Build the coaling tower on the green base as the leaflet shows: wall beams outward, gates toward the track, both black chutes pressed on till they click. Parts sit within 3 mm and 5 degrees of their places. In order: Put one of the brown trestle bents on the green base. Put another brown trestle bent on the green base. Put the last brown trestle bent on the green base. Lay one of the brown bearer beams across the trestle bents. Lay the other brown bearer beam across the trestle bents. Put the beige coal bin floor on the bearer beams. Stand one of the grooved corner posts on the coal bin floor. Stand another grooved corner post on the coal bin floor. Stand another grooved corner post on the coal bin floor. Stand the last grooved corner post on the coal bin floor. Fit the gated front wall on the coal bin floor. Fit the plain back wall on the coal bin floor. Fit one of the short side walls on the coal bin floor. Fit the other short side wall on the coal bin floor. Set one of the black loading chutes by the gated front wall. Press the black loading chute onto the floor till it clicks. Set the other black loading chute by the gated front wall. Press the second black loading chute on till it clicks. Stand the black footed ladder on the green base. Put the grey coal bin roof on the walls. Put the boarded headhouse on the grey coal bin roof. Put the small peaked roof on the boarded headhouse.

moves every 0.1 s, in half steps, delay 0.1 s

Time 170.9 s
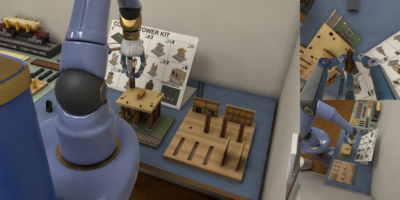C534 R492641502501600499514501599016t500483647i514508647m486508647e479523445

Rt500498499i502501499m498501499
Rt500497500i502502500m498502500
Rt500495500i505503500m494504500
Rt500496500m495503500
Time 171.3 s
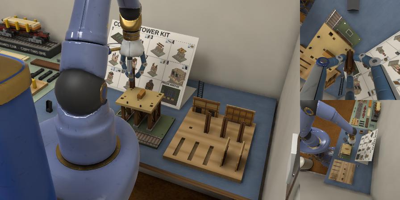C534 R492642502501600499514501599021t500481647i516509647m484509647e479523445

hold
hold
R500490500
R500474500
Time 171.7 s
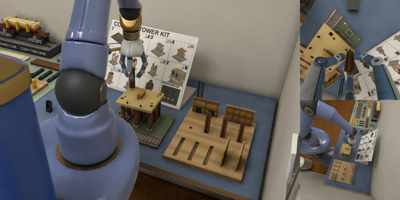C534 R492641502501600499514501599030t500477646i520511647m480512647e479523445

R499454498
R498432501
R511426494
R532436483
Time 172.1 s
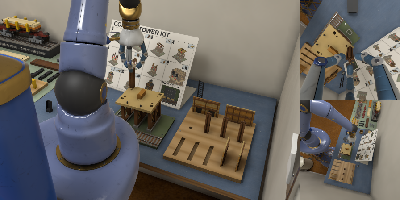C534 R492629502501600499514501599030t500477646i520511647m480512647e478519439

R560464473
R587500459500500500500
R605528450
R608540448500502500500
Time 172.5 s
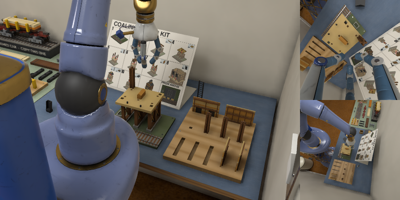C534 R507625495501600499514500599030t500477646i520511647m480512647e481515432

R605542450
R605544450
R605548450502500499500t500498500i502501500m499501500
R605548450
